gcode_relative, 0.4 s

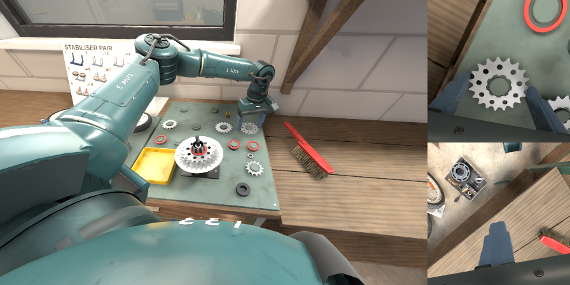R 361 -268 194, 0 0 -100, 0 100 0, 0. L 566 175 22, 0 0 -100, -72 69 0, 79. Base. Head 33 45. Camera 97 45 391, 59 39 -71, 55 -84 0

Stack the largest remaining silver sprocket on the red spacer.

T2 G91 G1 X-8.5 Y1.6 Z19.3 A0.0 B0.0 C0.0 S68.3
